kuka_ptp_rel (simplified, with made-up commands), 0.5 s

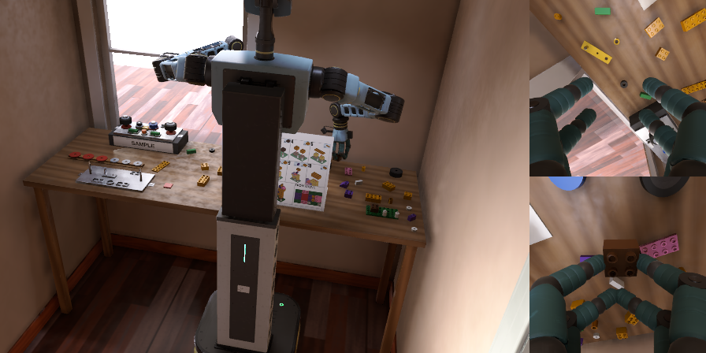R joints 47 56 -76 98 59 -79 65, 418 -301 909, -5 -15 -99, 94 -34 0, 24, tips 19 -17 130, 19 23 131, -19 3 125, -19 -6 126. L joints 65 49 -62 110 78 -104 18, 449 200 1124, 0 0 -100, -79 61 0, 47, tips 19 31 131, 19 -32 131, -19 -31 131, -19 31 131. Torso joints 863. Base. Camera -1526 -274 1904, 85 14 -50, 18 -98 5

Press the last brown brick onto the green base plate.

R: PTP_REL {A1 -5.86, A2 22.69, A3 -4.37, A4 15.66, A5 -5.00, A6 16.16, A7 -33.88}
R: GRIP(9.7)
R: SET_index({index_x 0.0, index_y -1.1, index_z 0.0})
L: PTP_REL {A1 0.01, A2 -0.08, A3 -0.04, A4 -0.28, A5 -0.04, A6 0.04, A7 -0.19}
L: GRIP(47.3)
